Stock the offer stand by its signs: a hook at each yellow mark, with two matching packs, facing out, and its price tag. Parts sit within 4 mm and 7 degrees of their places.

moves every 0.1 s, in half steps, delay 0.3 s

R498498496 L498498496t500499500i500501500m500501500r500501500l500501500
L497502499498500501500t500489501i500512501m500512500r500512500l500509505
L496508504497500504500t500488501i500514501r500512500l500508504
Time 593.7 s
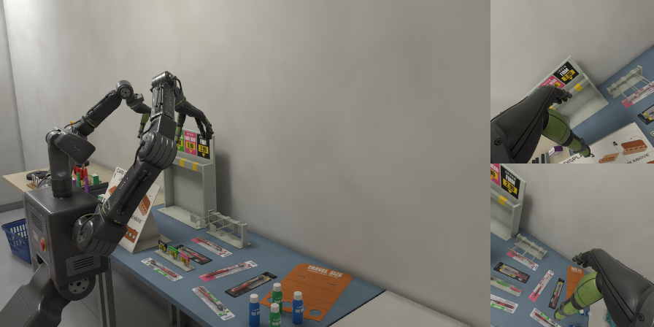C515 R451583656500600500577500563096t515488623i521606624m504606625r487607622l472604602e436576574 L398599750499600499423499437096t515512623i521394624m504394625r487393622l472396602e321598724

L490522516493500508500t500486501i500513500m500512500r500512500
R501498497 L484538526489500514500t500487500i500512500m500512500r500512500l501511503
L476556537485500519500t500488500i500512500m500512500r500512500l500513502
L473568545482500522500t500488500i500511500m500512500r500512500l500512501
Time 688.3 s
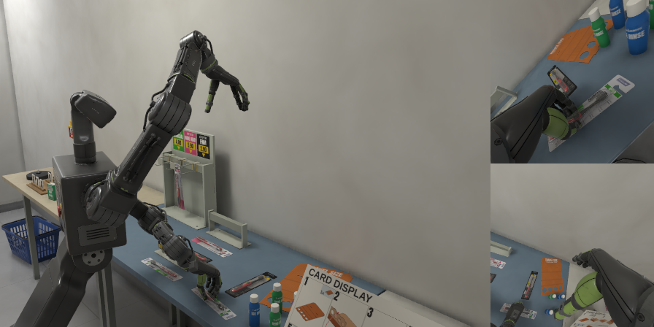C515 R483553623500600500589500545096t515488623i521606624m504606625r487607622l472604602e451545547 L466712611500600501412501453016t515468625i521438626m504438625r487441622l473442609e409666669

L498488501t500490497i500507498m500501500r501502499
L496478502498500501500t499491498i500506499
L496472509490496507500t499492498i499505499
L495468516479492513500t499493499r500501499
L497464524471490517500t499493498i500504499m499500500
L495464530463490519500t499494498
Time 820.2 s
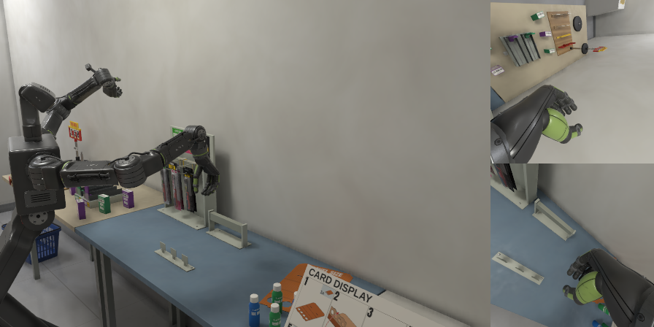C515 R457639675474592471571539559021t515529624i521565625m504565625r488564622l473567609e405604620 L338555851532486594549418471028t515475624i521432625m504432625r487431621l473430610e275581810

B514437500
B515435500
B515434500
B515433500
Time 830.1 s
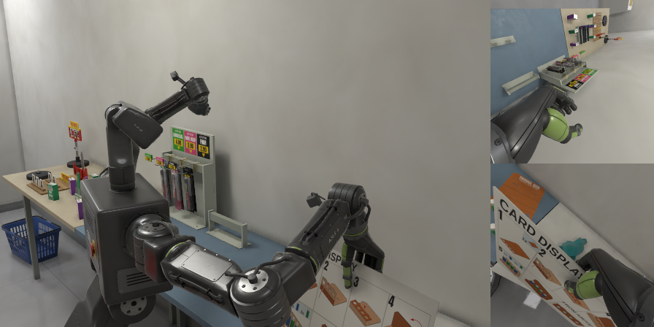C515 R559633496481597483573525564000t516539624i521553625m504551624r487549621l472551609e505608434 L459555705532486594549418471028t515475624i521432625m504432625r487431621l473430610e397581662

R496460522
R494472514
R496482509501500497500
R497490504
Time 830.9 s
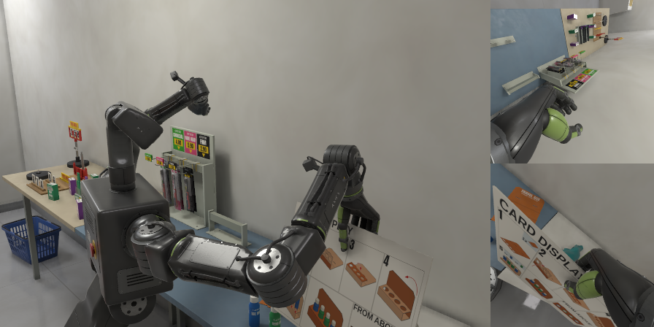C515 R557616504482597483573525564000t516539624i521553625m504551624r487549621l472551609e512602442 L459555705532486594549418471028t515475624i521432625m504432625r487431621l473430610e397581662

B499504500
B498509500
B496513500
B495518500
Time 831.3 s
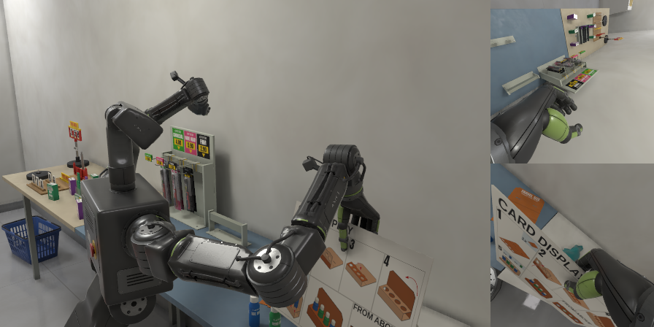C515 R557616504482597484573525564000t516539624i522553625m504551624r487549621l472551609e512602442 L459555705532486594549418471028t515475624i521432625m504432625r487431621l473430610e397581662

R493494504 B494523500
B493527500
B492530500
B490534500
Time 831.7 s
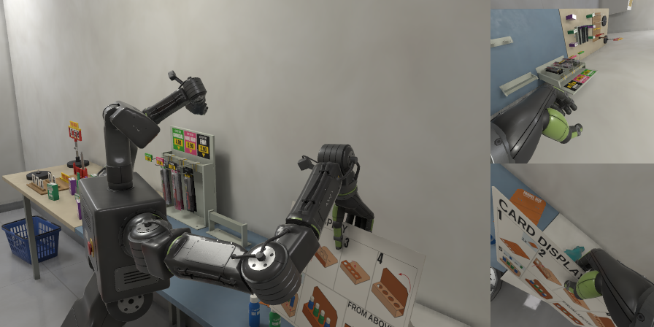C515 R554616508482597484573525564000t516539624i522553625m504551624r487549621l472551609e508602446 L455555709532486594549418471028t515475624i521432625m504432625r487431621l473430610e393581666

B489539500
B489542500
B488546500
B487549501
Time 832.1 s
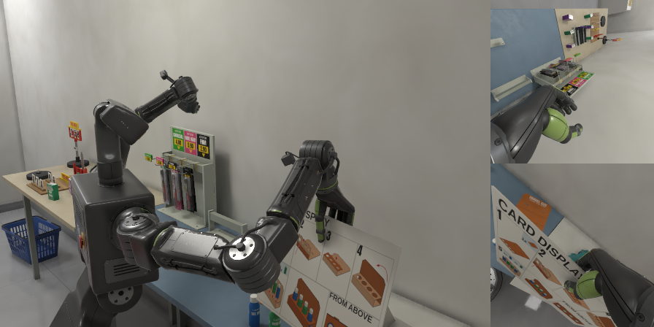C515 R545616518482597484573525564000t516539624i522553625m504551624r487549621l472551609e499602456 L446555719532486594549418471028t515475624i521432625m504432625r487431621l473430610e384581676

B486552501
B485554500
B485557500
B484559500
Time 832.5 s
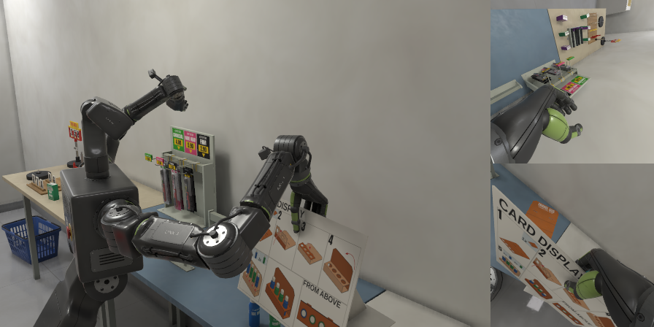C515 R531616533482597484573525564000t516539624i522553625m504551624r487549621l472551609e485602472 L432555735532486594549418471028t515475624i521432625m504432625r487431621l473430610e370581691

B483562500
B483564500
B483564501
Rt498517493i498488495m500498499r501498499 B482566501
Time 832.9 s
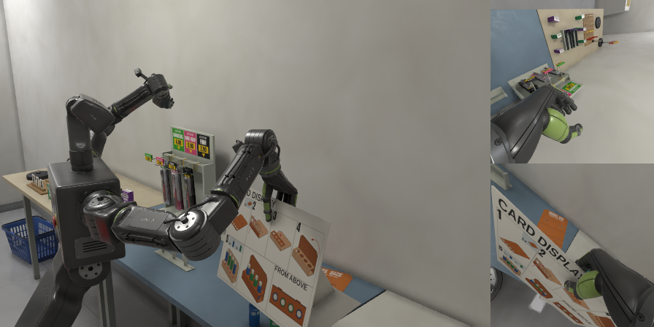C515 R514616553482597484573525564000t516539624i522553625m504551624r487549621l472551609e468602491 L415554753532486594549418471028t515475624i521432625m504432625r487431621l473430610e353581710

B482567500
B482568500
B482567500
B481568500
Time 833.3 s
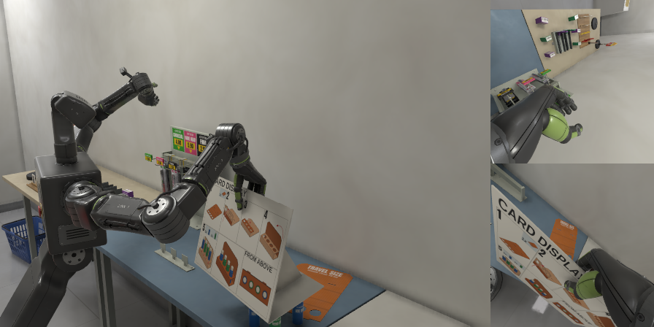C515 R494616575482597483573525564000t516539624i521553625m504551624r487549621l472551609e449602513 L395555776532486594549418471028t515475624i521432625m504432625r487431621l473430610e333581732

B482568500
B483566500
B482566500
B482565500
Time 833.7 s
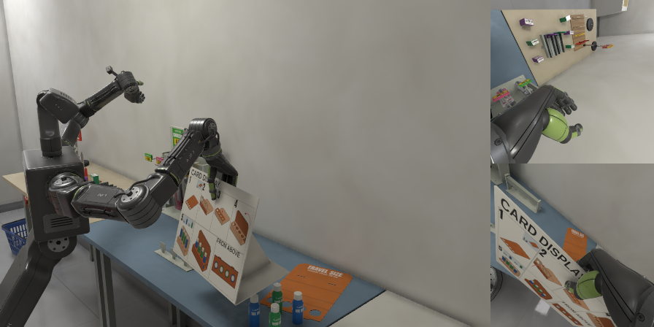C515 R474616598482597483573525564000t515539624i520553625m504552624r488549621l472551609e428602536 L375555799532486594549418471028t515475624i521432625m504432625r487431621l473430610e313581755

B483562501
B484561501
B484559500
B485557500
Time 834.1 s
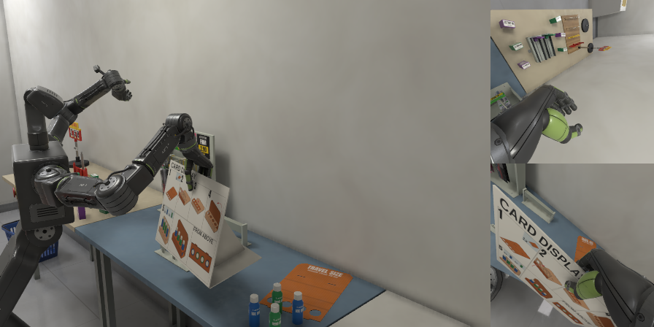C515 R453616620482597483573525564000t515539624i520553625m504552624r488549621l472551609e408602558 L354555821532486594549418471028t515475624i521432625m504432625r487431621l473430610e293581777

B485554500
B486551500
B487548500
B488544500
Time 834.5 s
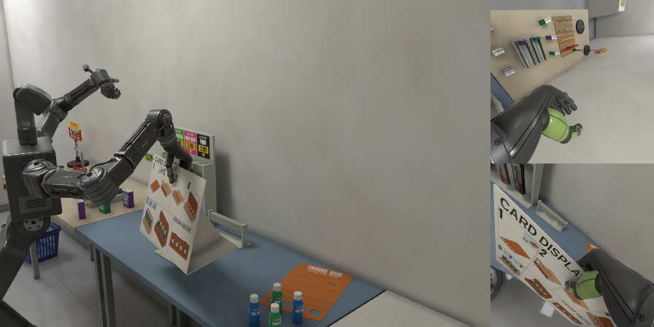C515 R435616641482597483573525564000t515539624i520553625m504552624r488549621l472551609e390602578 L336555842532486594549418471028t515475624i521432625m504432625r487431621l473430610e275581797

Rt500516493i500487494r500499499 B489541500
B490537500
B491534500
B492529500
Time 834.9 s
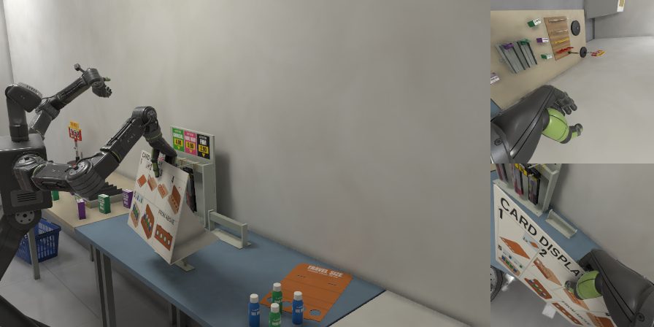C515 R420616657482597483573525564000t515539624i520553625m504552624r488549621l472551609e376602595 L321555858532486594549418472028t515475624i521432625m504432625r487431621l473430610e260581814

B494525501
B495520501
B496516500
B497512499
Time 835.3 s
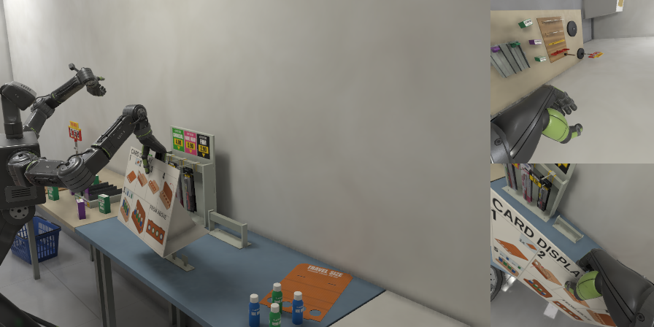C515 R410616669482597483573525564000t515539624i520552624m504552624r488550621l472551609e365602606 L311555870532486594549418472028t515475624i521432625m504432625r487431621l473430610e249581825

B498508500
hold
hold
hold
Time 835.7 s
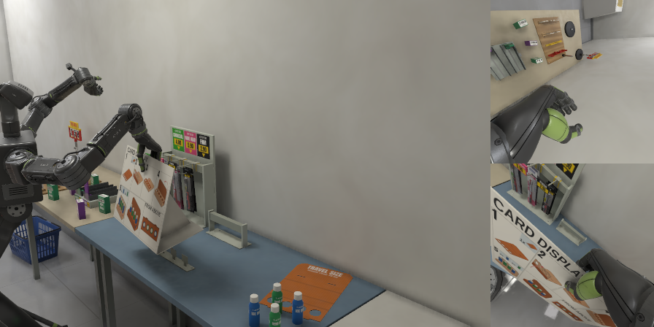C515 R405616674482597483573525564000t515539624i520552624m504552624r488550621l472551609e360602612 L306555875532486594549418471028t515475624i521432625m504432625r487431621l473430610e244581831

hold
hold
hold
hold
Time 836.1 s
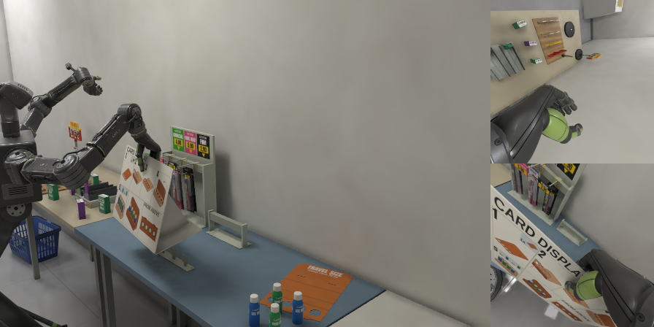C515 R405616675482597483573525564000t515539624i520552624m504552624r488550621l472551609e360602613 L305555876532486594549418471028t515475624i521432625m504432625r487431621l473430610e244581832

hold
hold
hold
R496496504
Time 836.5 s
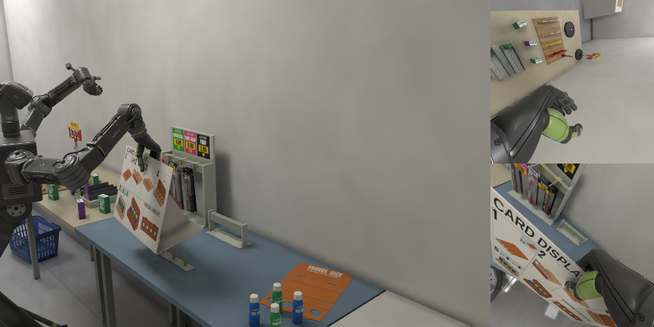C515 R405616675482597483573525564000t515539624i520552624m504552624r488550621l472551609e360602613 L305555876532486594549418471028t515475624i521432625m504432625r487431621l473430610e244581832

R492496511
R486498521
R480498531500498500500
R473498540t500516494r500499500
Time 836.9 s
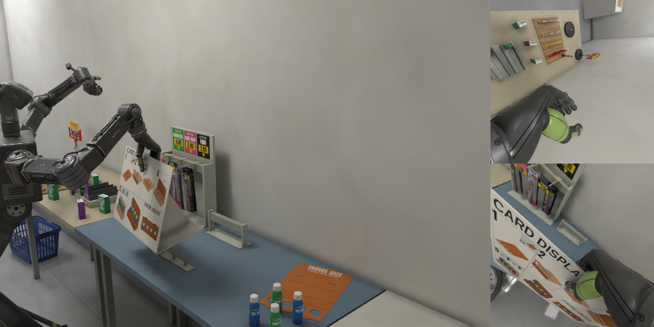C515 R405616675482597483573525564000t515539624i520552624m504552624r488550621l472551609e360602613 L305555875532486594549418471028t515475624i521432625m504432625r487431621l473430610e244581832

R468500552
R463500564499498498500
R458500573499496498500
R453500580
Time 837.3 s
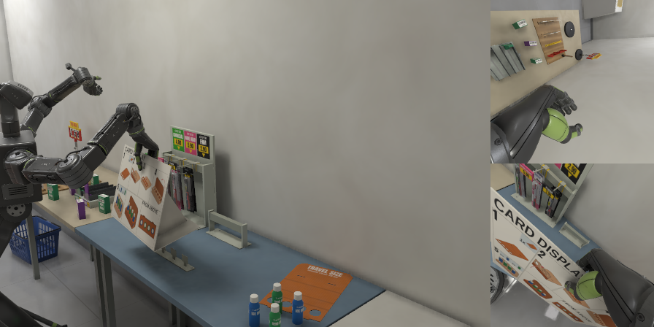C515 R401616682482597483572525565000t515539624i520552624m504552624r487550621l472551609e362601615 L305555875532486594549418471028t515475624i521432625m504432625r487431621l473430610e244581832

R449502586500498500500e525482554
R447502590500496500500
R447500590
R447500590500498500500
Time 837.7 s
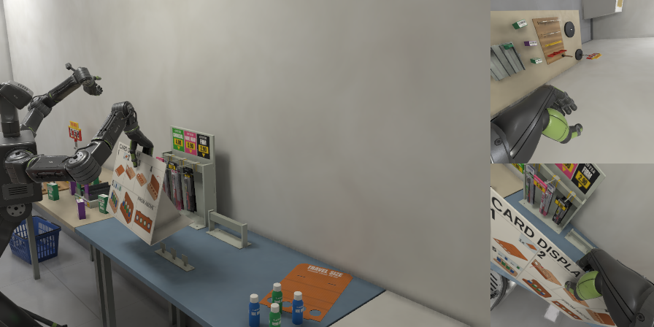C515 R392617697483597482571524566000t515539624i520552624m504552624r487550622l472551609e367600624 L305555876532486594549418472028t515475624i521432625m504432625r487431621l473430610e244581832

R447502590499496498500
R446504588
R447506585502498499500
R448520583502498499500e506490578
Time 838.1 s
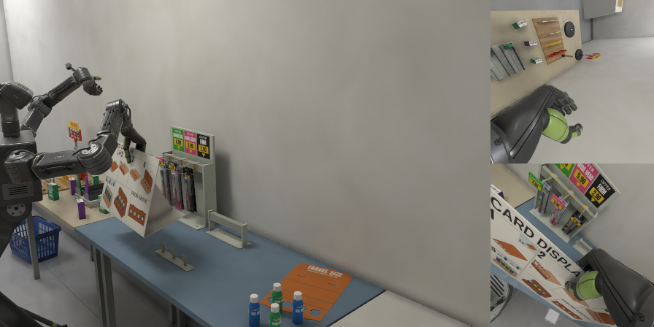C515 R381618717483597481569525568000t515539624i520552624m504552624r487550622l472551609e372596639 L305555876532486594549418472028t515475624i521432625m504432625r487431621l473430610e243581832

R449536577500498500500
R451550567
R452564556i500489495r501497499
R459570543
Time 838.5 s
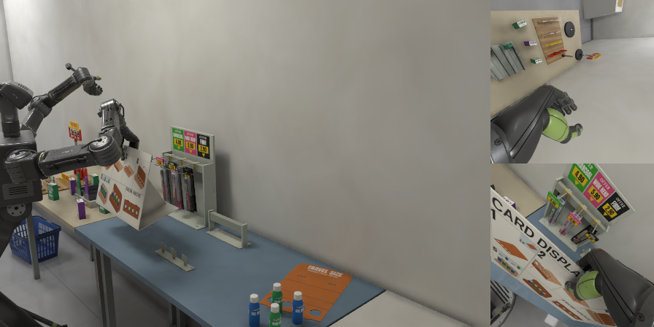C515 R369621737484597481568525569000t515539624i520552624m504552624r487550622l472551609e374594657 L305555876532486594549418472028t515475624i521432625m504432625r487431621l473430610e243581832

R465568533
R477562521
R486558512
R493548504
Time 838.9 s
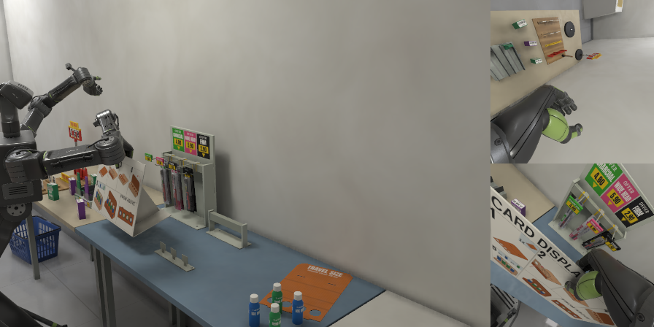C515 R359635750484597480568525569000t515539624i520552624m504552624r488550622l472551609e375598670 L305555876532486594549418472028t515475624i521432625m504432625r487431621l473430610e243581832

R497536499e502516499
R501524497e500506500
R501512497
hold
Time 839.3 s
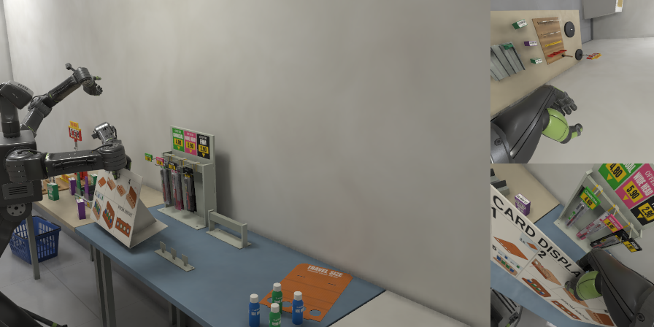C515 R355648754484597480567525569000t515539624i520552624m504552624r488550622l472551609e375605674 L305555876532486594549418472028t515475624i521432625m504432625r487431621l473430610e244581832

R498496496
hold
hold
hold
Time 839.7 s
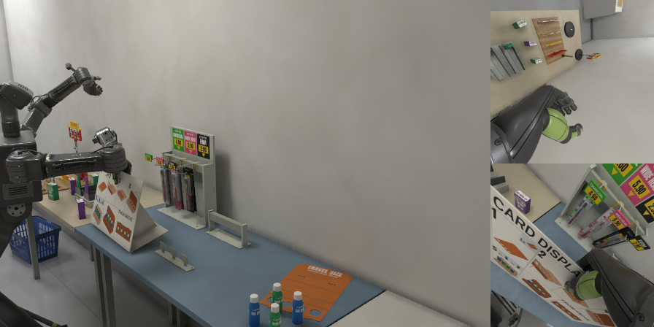C515 R355653754484597481568525569000t515539624i520552624m504552624r488550622l472551609e375607674 L305555876532486594549418472028t515475624i521432625m504432625r487431621l473430610e244581831

hold
hold
R500496496
hold
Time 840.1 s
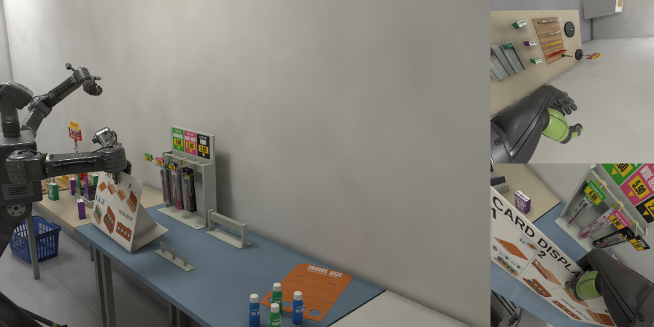C515 R355653754484597481568525569000t515539624i520552624m504552624r488550622l472551609e375606673 L305555876532486594549418472028t515475624i521432625m504432625r487431621l473430610e244581831

hold
hold
R499500498
R501504502498498501500
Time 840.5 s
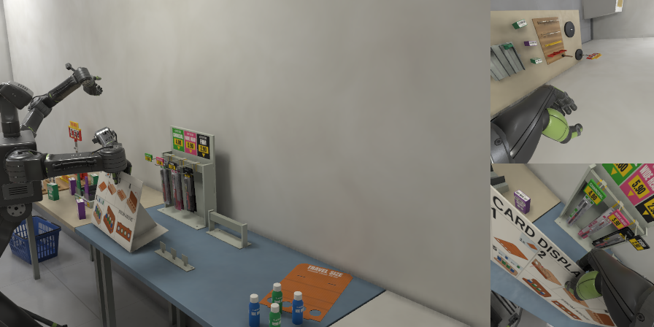C515 R355653754484597481568525569000t515539624i520552624m504552624r488550622l472551609e375607673 L305555876532486594549418472028t515475624i521432625m504432625r487431621l473430610e244581832

R503510505496498502500
R506514508495500503500
R513514512494500505500t501516494i500490495
R519512515491500509500
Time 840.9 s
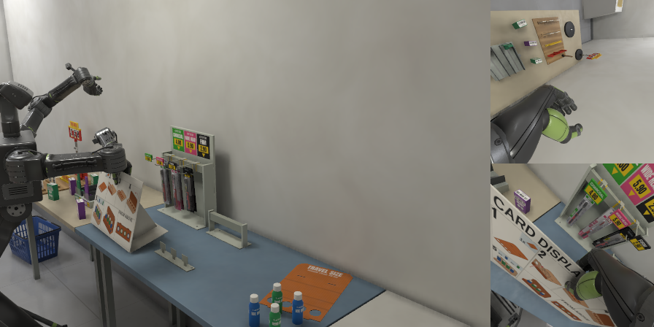C515 R356653754484597480567525570000t515539624i520552624m504552624r488550622l472551609e375607674 L305555876532486594549418472028t515475624i521432625m504432625r487431621l473430610e244581832

R520514517489500510500
R522512518489500510500
R522510518492500511500
R522510516492500511500
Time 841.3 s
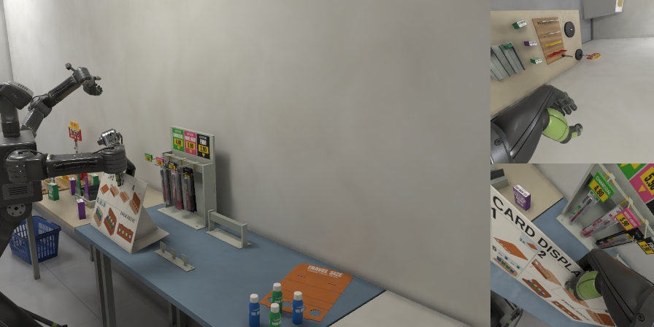C515 R358657757480595475566532568000t515539624i520552624m504552624r488550622l472551609e374609677 L305555876532486594549418472028t515475624i521432625m504432625r487431621l473430610e244581832

R520508512492500511500
R516508510493500508500
R511504508497500504500
R504502504499500503500
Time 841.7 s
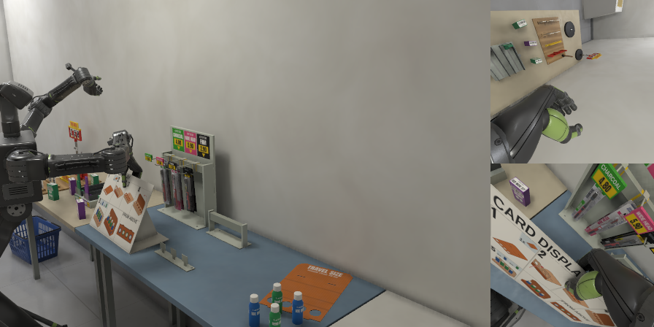C515 R363660761472591468563542566000t515539624i520552624m504552624r488550622l472551609e373610683 L305555876532486594549418472028t515475624i521432625m504432625r487431621l473430610e244581831

R503500501
hold
Rt502516494i500491496
hold
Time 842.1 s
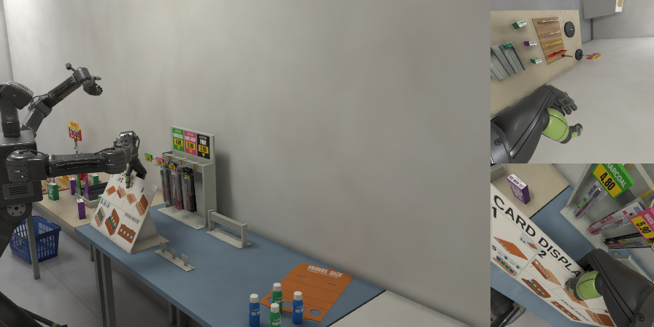C515 R366661763468588464560548564000t515539624i520552624m504552624r488550622l472551609e372612687 L305555876532486594549418472028t515475624i521432625m504432625r487431621l473430610e244581831

R499498498
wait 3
Rt501514495i500492497m500499499r500498499
Rt500506498i500497499m500499500r500499499
Rt500499500i500501500m500501500r500501500l500501500
Rt500497500i500503500m500503500r500503500l500503500
Rt500496500i500505500m500505500r500504500l499505500
Rt500486500i500515501m500516501r500520501l499517500
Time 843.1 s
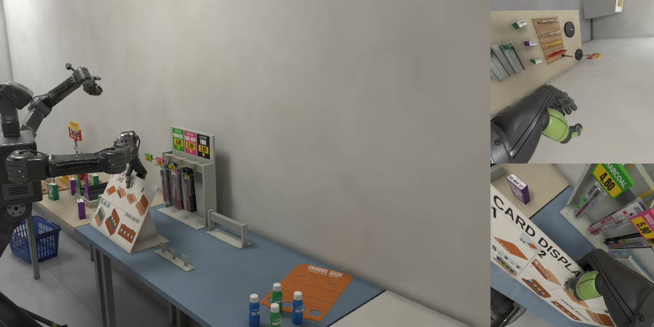C515 R366661764468588465560548564000t515538624i520552624m504552624r488550622l472551609e372612687 L305555876532486594549418472028t515475624i521432625m504432625r487431621l473430610e244581831

Rt500485500i500516501m500513500r500517500l500519501
Rt500489500m500513501r500511499l500515500
Ri500506500r500507499l501508500
Rt500499500
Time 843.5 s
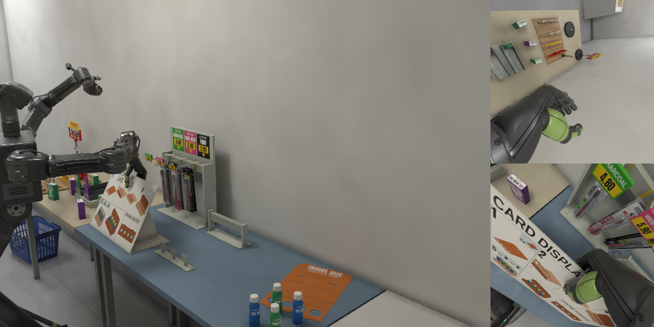C515 R366661764468588464560548564020t515528624i520563625m504563625r488563622l471562609e372612687 L305555876532486594549418472028t515475624i521432625m504432625r487431621l473430610e244581831

hold
Rm500501500l500501500
hold
hold
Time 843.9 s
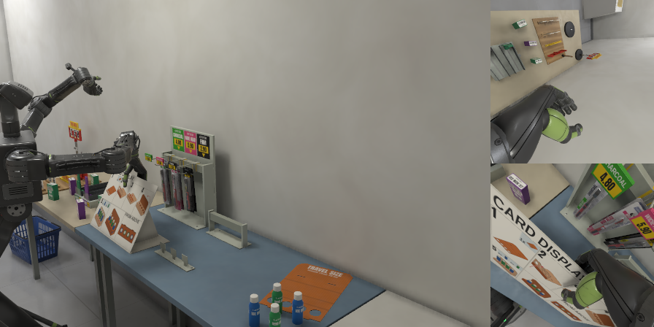C515 R366661764468588464560548564036t515521624i520572625m504572625r488573621l472574609e372612687 L305555876532486594549418472028t515475624i521432625m504432625r487431621l473430610e244581831

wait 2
R501498497i501500500
R504492498
R505482502
R510470506
R514460511
R518454513
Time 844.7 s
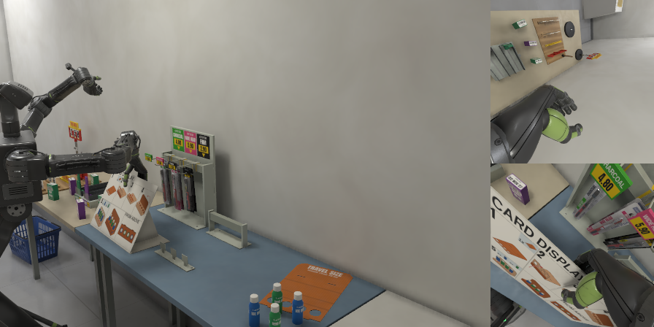C515 R367660764468588465560548564036t515521624i521572625m504572625r488573621l472575609e372611687 L305555876532486594549418472028t515475624i521432625m504432625r487431621l473430610e244581831

R518452513
R515448512
R513446509500500500500
R506442504
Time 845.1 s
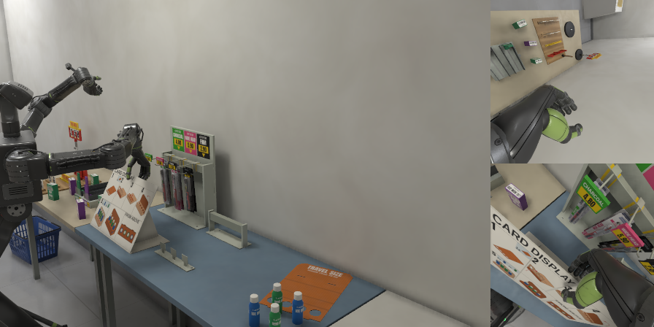C515 R370652767468588465560548564036t515521624i521572625m504572625r488573621l472575609e370607690 L305555876532486594549418472028t515475624i521432625m504432625r487431621l473430610e244581831

R499436494
R493436472
R492442448e511468461
R493454425e518464435
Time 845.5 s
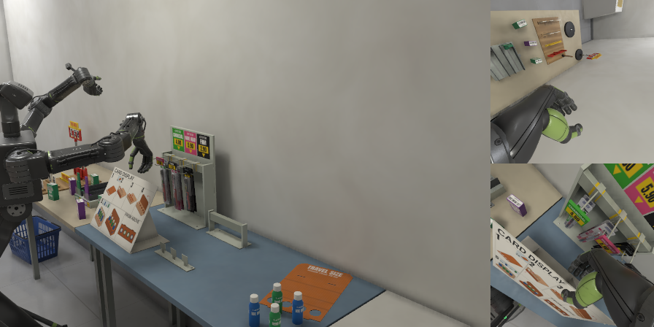C515 R372640769468588464560548564036t515521624i521572625m504572625r488573621l472575609e368601694 L305555876532486594549418472028t515475624i521432625m504432625r487431621l473430610e244581831

R495470411e519470419
R494478404e518484417
R493478403e516496416
R492478405e509496417
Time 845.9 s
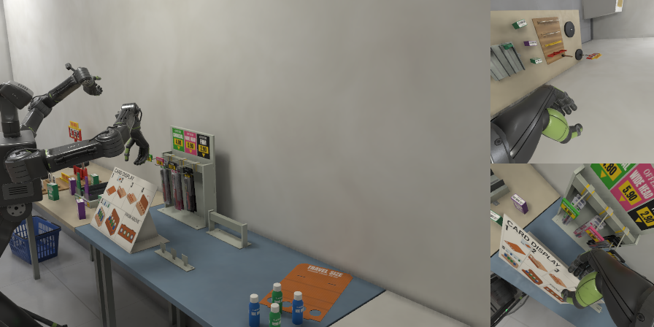C515 R371629757468588465561547564036t515521624i521572625m504572625r488573621l472575609e371594685 L305555876532486594549418471028t515475624i521432625m504432625r487431621l473430610e244581831

R493480407e501482417
R493480416e495480424
R495482428e494490436
R496488448
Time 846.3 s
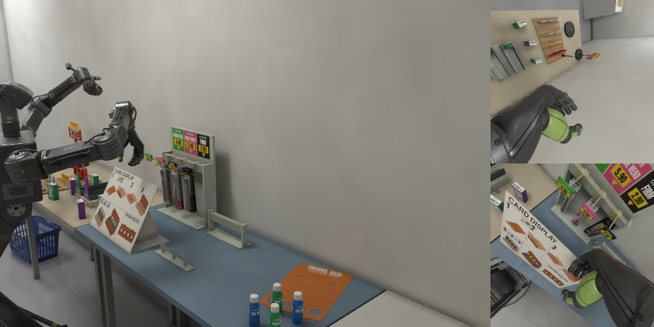C515 R370625737468588465561547564036t515521624i521572625m504572625r488573621l472575609e374592666 L305555876532486594549418472028t515475624i521432625m504432625r487431621l473430610e244581832

R497492468
R499496485
hold
R498498496
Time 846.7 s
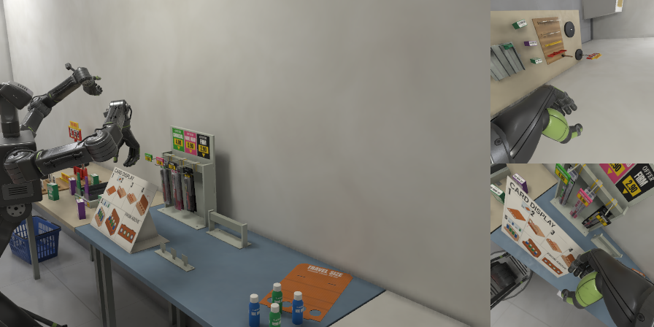C515 R369622723468588465560548564036t515521624i521572625m504572625r488573621l472575609e373589651 L305555876532486594549418471028t515475624i521432625m504432625r487431621l473430610e243581832

hold
hold
hold
hold
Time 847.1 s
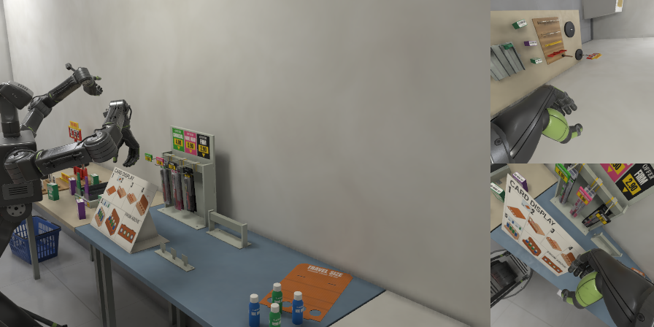C515 R369622722468588464560548564036t515521624i521572625m504572625r488573621l472575609e373589650 L305555876532486594549418472028t515475624i521432625m504432625r487431621l473430610e244581832

hold
hold
hold
hold
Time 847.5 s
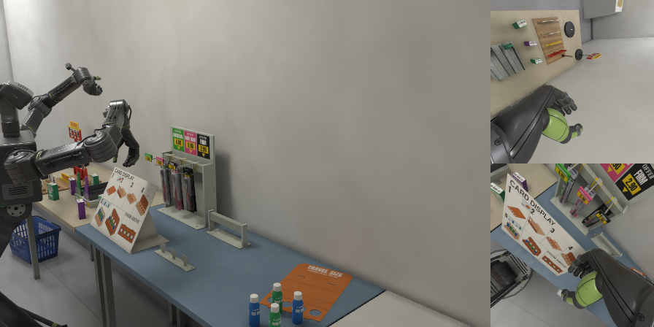C515 R369622722468588464560548564036t515521624i521572625m504572625r488573621l472575609e373589649 L305555876532486594549418472028t515475624i521432625m504432625r487431621l473430610e244581832

hold
hold
hold
hold
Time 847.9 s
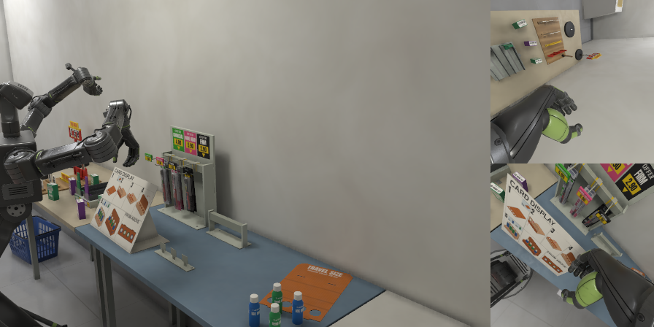C515 R369622722468588464560548564036t515521624i521572625m504572625r488573621l472575609e373589650 L305555876532486594549418472028t515475624i521432625m504432625r487431621l473430610e244581832

done
